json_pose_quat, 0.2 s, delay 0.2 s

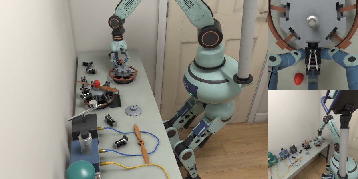R 374 -228 859, -1 1 -100, 87 -49 -1, 26, tips 0 -22 146, 19 10 146, -17 9 145. Base. Camera 762 1075 1618, -28 -77 -57, -94 35 0
{"arm": {"position": [0.374, -0.228, 0.859], "rotation": [0.006, -0.864, -0.504, 0.001], "gripper": 0.026, "thumb": [0.000, -0.022, 0.146], "index": [0.019, 0.010, 0.146], "middle": [-0.017, 0.009, 0.145]}, "base": [0.000, 0.000, 0.000]}

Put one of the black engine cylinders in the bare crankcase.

{"arm": {"position": [0.374, -0.228, 0.860], "gripper": 0.033, "thumb": [0.000, -0.026, 0.147], "index": [0.022, 0.013, 0.146], "middle": [-0.022, 0.012, 0.146]}}
